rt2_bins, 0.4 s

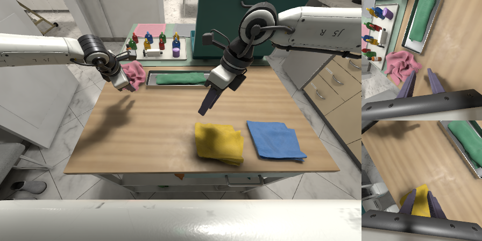R 446 -89 951, 0 24 -97, 76 -63 -15, 38. L 629 231 898, 51 0 -86, -76 -48 -45, 39. Base. Head 0 55. Camera 142 0 1310, 57 0 -82, 0 -100 0

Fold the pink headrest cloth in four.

0 124 135 137 164 112 162 180 138 128 121 101 142 179 176 128 128 128 128 128
